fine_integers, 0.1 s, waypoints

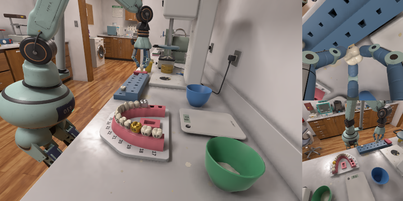R 418 185 137, 0 0 -100, 93 37 0, 25, tips 0 -20 146, 18 10 146, -17 11 146. Base. Camera 557 -659 326, -8 90 -43, 99 12 7
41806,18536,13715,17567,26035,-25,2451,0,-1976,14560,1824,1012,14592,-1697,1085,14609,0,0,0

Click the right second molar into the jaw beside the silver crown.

43503,12695,13715,20298,23969,-26,994,0,362,13271,-1150,-659,12561,1266,-720,12488,7,24,-4
